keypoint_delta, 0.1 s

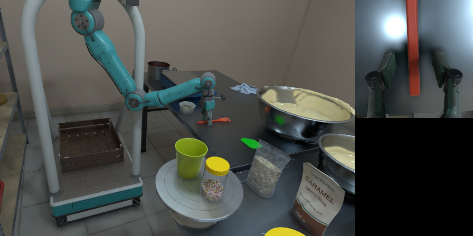R 225 593 1172, 14 99 6, 39 0 -92, 50. Camera 608, 5 45 89, 99 -10 0

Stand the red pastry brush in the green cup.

R500500499516501464484501538
